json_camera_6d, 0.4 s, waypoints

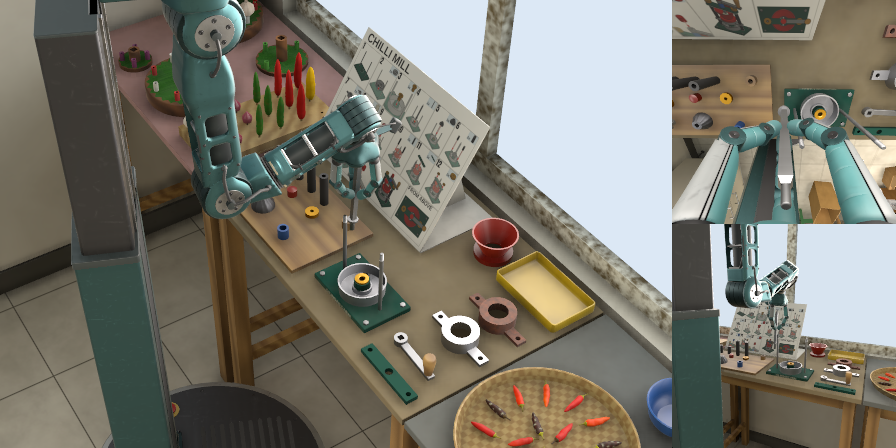R 36 -65 2131, 1 73 69, 6 69 -73, 6, tips 0 -12 152, 11 7 152, -8 4 151. Base. Camera 1590, 0 -73 -68
{"arm": {"position": [0.036, -0.065, 2.131], "rotation": [0.998, -0.042, 0.037, 0.056, 0.686, -0.725], "gripper": 0.006, "thumb": [0.000, -0.012, 0.152], "index": [0.011, 0.007, 0.152], "middle": [-0.008, 0.004, 0.151]}, "base": [0.000, 0.000, 0.000]}

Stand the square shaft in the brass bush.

{"arm": {"position": [0.048, 0.000, 2.074], "rotation": [0.999, -0.039, 0.037, 0.054, 0.683, -0.729], "gripper": 0.000, "thumb": [0.000, -0.002, 0.147], "index": [-0.002, 0.000, 0.145], "middle": [0.001, -0.001, 0.146]}, "base": [0.000, 0.000, 0.000]}
